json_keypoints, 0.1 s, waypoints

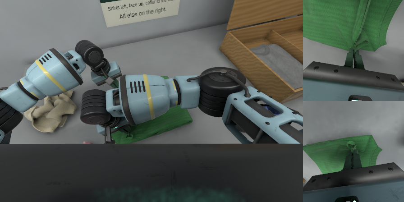R 334 93 71, 9 -23 -97, -32 91 -25, 3. L 546 160 70, 9 -24 -97, -32 91 -25, 5. Base. Head 0 57. Camera 137 0 581, 54 0 -84, 0 -100 0
{"right": {"points": [323.5, 120.8, 187.6, 338.1, 82.6, 74.2, 330.5, 103.9, 68.5]}, "left": {"points": [535.9, 188.0, 185.9, 542.2, 171.2, 66.5, 550.2, 147.9, 72.9]}, "base": [0.0, 0.0, 0.000], "head": [-0.001, 0.999]}

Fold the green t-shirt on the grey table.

{"right": {"points": [321.8, 124.0, 184.9, 336.0, 85.5, 71.5, 328.7, 106.1, 65.9]}, "left": {"points": [533.8, 191.1, 182.2, 540.1, 174.7, 62.7, 548.7, 149.9, 69.7]}, "base": [-0.2, -0.9, 0.000], "head": [-0.001, 0.994]}
